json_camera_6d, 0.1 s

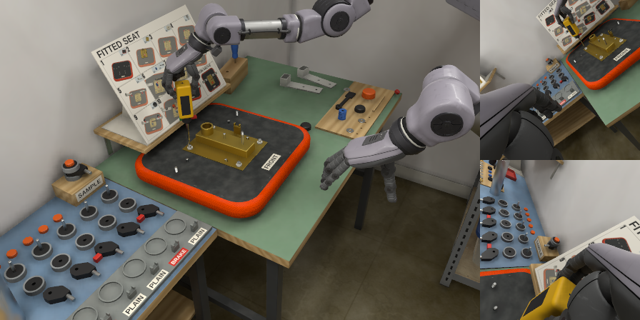R -164 -194 1279, 1 77 64, -97 15 -16, 36, tips 15 20 124, 23 70 125, 5 70 126, -12 43 56, -28 40 50. L 228 50 843, -1 83 56, 87 28 -40, 96, tips 15 12 123, 26 -105 124, 5 -106 125, -16 -106 122, -40 -102 103. Base. Camera 893, -3 -79 -62
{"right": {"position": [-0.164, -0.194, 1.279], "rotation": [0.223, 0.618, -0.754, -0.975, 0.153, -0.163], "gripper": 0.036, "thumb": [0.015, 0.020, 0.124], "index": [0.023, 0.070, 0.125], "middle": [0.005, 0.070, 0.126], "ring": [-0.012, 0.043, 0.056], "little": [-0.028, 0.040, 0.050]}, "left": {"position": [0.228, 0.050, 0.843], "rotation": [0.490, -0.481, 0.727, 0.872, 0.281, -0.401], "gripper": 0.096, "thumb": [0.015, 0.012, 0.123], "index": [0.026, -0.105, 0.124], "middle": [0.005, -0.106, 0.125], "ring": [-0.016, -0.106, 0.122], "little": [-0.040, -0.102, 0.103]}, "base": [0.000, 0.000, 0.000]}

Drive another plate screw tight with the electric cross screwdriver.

{"right": {"position": [-0.163, -0.192, 1.281], "rotation": [0.224, 0.617, -0.754, -0.975, 0.153, -0.164], "gripper": 0.020, "thumb": [0.020, 0.060, 0.110], "index": [0.021, 0.049, 0.118], "middle": [0.005, 0.051, 0.118], "ring": [-0.012, 0.042, 0.056], "little": [-0.027, 0.040, 0.051]}, "left": {"position": [0.228, 0.050, 0.843], "rotation": [0.490, -0.481, 0.727, 0.872, 0.281, -0.401], "gripper": 0.096, "thumb": [0.015, 0.012, 0.123], "index": [0.026, -0.105, 0.124], "middle": [0.005, -0.106, 0.125], "ring": [-0.016, -0.106, 0.122], "little": [-0.040, -0.102, 0.103]}, "base": [0.000, 0.000, 0.000]}
